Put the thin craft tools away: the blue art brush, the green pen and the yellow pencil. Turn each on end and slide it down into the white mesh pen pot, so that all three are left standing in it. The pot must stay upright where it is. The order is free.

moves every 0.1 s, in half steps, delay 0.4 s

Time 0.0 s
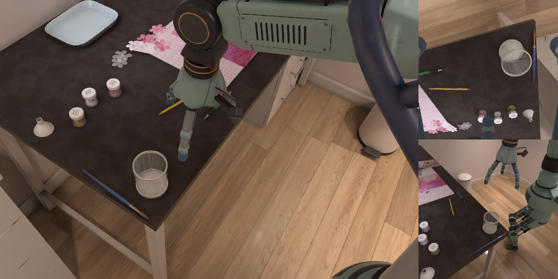C554 R509642365500600499402500479142t500418647i571541647m429541647e585562327

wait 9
R501500502500502500500t500501500i499500500m501500500
R504500511500518500500t500512500i490494500m510494500
R509502522500536500500
R513504534500552500500t500510499i491495499m509495499
R516508543500566500500t500507499i491495499m509495499
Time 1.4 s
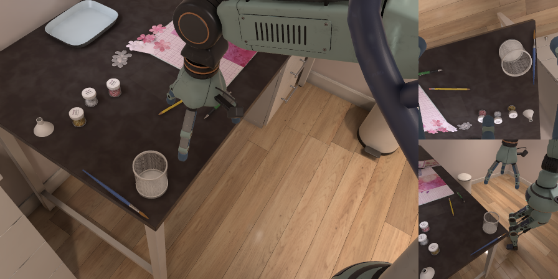C554 R509641365500600499402500479142t500418647i571541647m429541647e585562327

R521512550500578500500t500506500i490495500m510495500
R522514554500582500500t500505500i490494500m510494500
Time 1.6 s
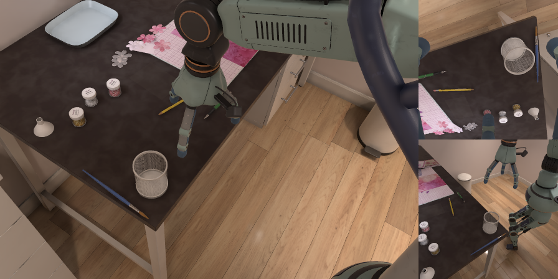C554 R510642368500600499400500497125t500429647i561535647m439535647e585563328

R522518556503586501500t500506500i489494500m511494500
R523522558502588499500t500507500i490494500m510494500
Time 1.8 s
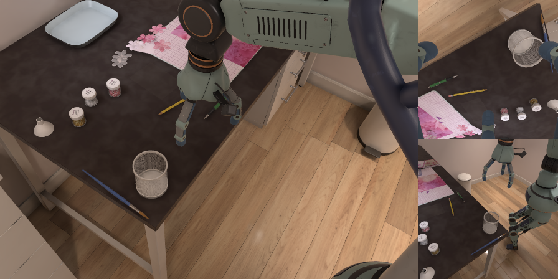C554 R512642372500600499401500517118t500432646i558533647m442533647e585563329

R523524558500590500500t500508500i490494500m510494500
R524528560500588500500t500508500i490494496m510494496
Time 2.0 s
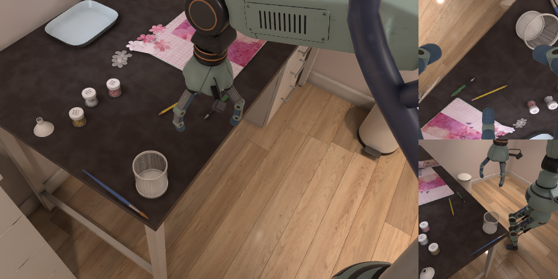C554 R514644379500600499415500552103t500437647i550529647m450529647e585564332

R523530558502588499500t500509500i490494492m510494492
R523532558502590499500t500509500i488493487m512493487
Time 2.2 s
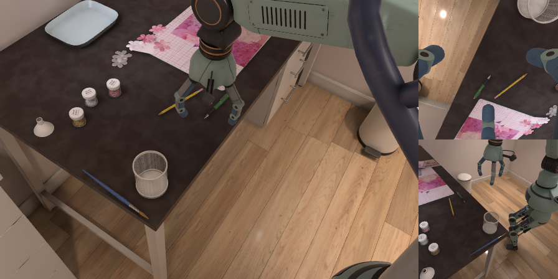C554 R516646384500600500430500572094t500440646i545526647m455526647e585565334

R522534560503588501500t500510498i490494490m510494490
R524538560501588502500t500512493i490494494m510494494
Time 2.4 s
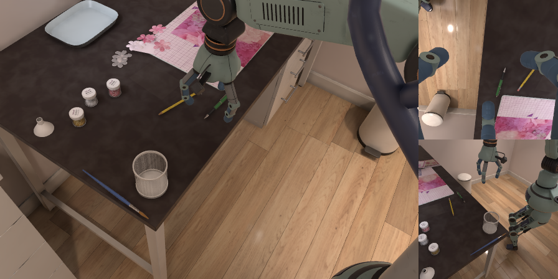C554 R519649390500600499457501590081t500445646i539523646m461523646e584567337

R524542560500590500500t500512489i491495498m509495498
R524542560502590499500t500512489i495497499m505497499
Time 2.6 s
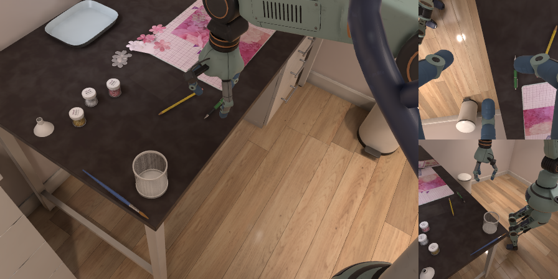C554 R521653397500600500489500599065t500451647i532518639m469518639e584569340

R524546560502588499500t500510493i496498500m504498500
R524548560503588501500t500508497i498499500m502499500
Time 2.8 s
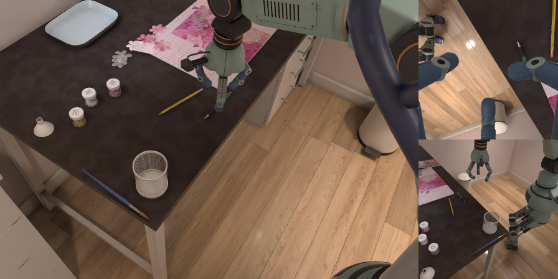C554 R523657403500600500522501598051t500458644i526515633m474515633e583572344

R524550560501588502500t500506499
R524554560500590500500t500505500
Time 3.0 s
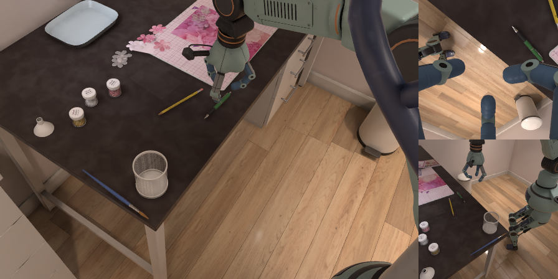C554 R526661410500600500553500585038t500466636i521512633m479512633e582575348

R524558560502588499500t500495501i497498499m503498499
R523562558502586499500t500503500i500500499m500500499
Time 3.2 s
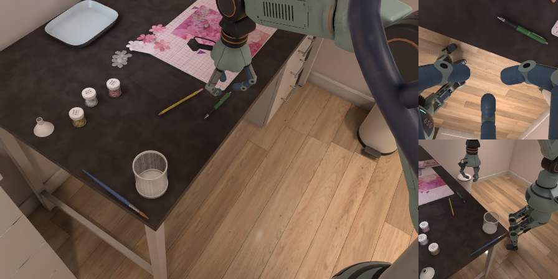C554 R528666416500600500577500563033t500472633i520511633m480511633e582579352

R524568560503586501500t500503499i501500500m499500500
R521570556503582501500
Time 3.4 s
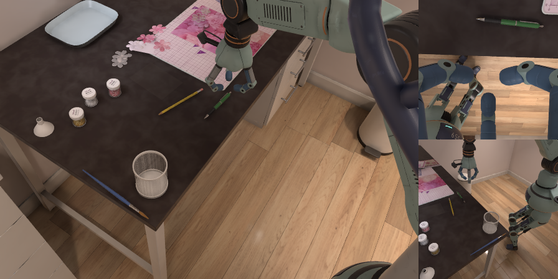C554 R531674424500600499596500526029t500476633i519511633m481511633e581583357

R520570548500572500500
R515568539500560500500
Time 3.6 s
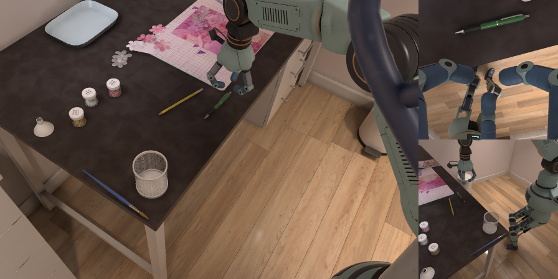C554 R533679429500600499600500501029t500473634i518510632m482510632e581589362

R511554528502542499500
R508540516502526499500
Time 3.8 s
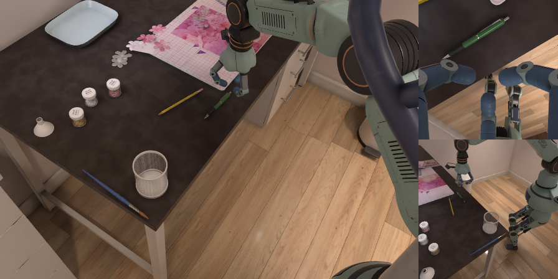C554 R536689437500600500593500464028t500477633i519511632m481511632e580595367

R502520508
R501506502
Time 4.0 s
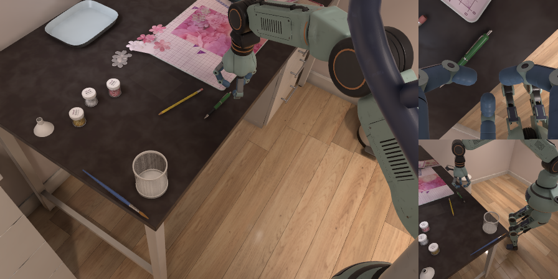C554 R537694440500600499587499450028t500478632i519511632m481511632e580601371

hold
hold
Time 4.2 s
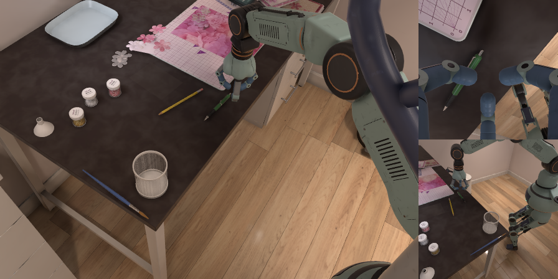C554 R538699442500600499581499441028t500478632i519511632m481511632e580605373

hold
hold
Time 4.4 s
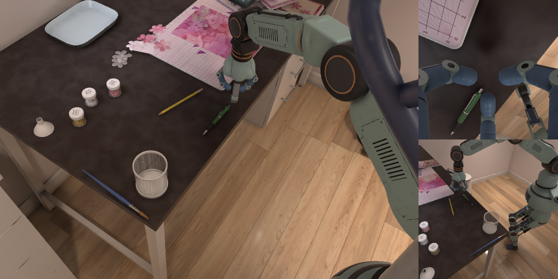C554 R538699442500600500580500440028t500478632i519511632m481511632e580605373

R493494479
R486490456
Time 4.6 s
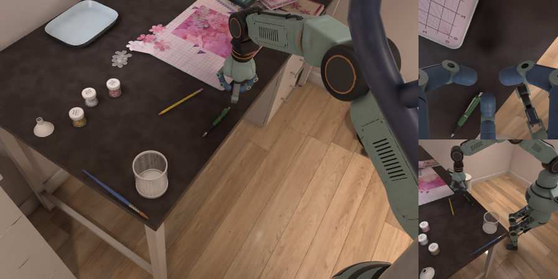C554 R538699442500600500580500440028t500478632i519511632m481511632e580605373

R479480435
R476478426501498502500
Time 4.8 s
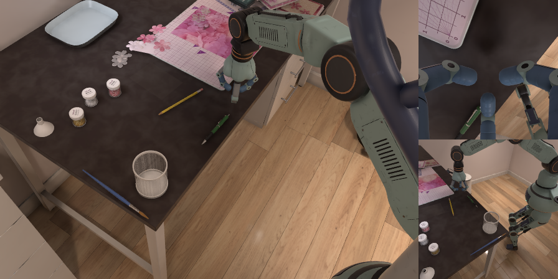C554 R538699442500600500580500440028t500478632i519511632m481511632e580605373

R478490425
R481508435500498500500
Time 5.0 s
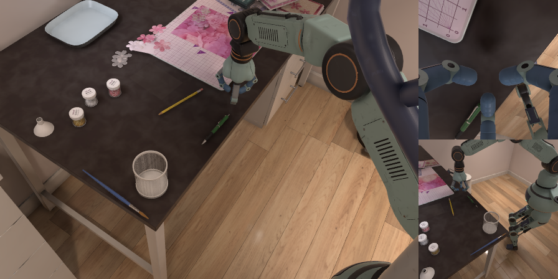C554 R536698436500600500580500440028t500478632i519511632m481511632e579601370

R486524458
R491528480
